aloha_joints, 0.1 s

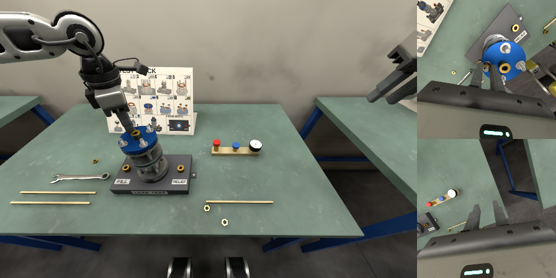R joints 117 77 -87 108 95 -105 -138, 401 -389 1125, 25 -5 -97, -20 -98 0, 29. L joints 116 51 -109 108 -74 88 -7, 420 224 1026, 0 0 -100, -87 -50 0, 16. Torso joints 406. Base. Head 0 46. Camera 121 0 1280, 70 0 -72, 0 -100 0
[2.028, 0.895, -1.898, 1.878, -1.291, 1.528, -0.116, 0.15, 2.041, 1.352, -1.525, 1.886, 1.650, -1.824, -2.410, 0.26, 0.406, 0.000, 0.000, 0.000, -0.001, 0.800]

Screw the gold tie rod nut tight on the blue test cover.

[1.992, 0.903, -1.853, 1.878, -1.304, 1.546, -0.565, 0.11, 2.039, 1.354, -1.526, 1.887, 1.650, -1.823, -2.411, 0.26, 0.406, 0.000, 0.000, 0.000, 0.000, 0.800]
